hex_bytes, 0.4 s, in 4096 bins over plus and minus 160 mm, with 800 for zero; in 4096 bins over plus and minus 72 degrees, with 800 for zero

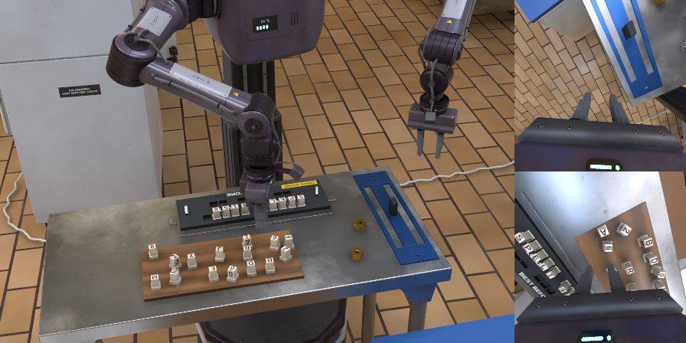R -35 1039 1361, -1 100 0, -20 0 -98, 28. L 389 999 1564, 0 100 0, -92 0 38, 34. Base. Camera 1118, -2 55 83, 100 4 0

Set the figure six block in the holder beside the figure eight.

9828D787380D80188BBED7FA8007FF800800800B0F800800800
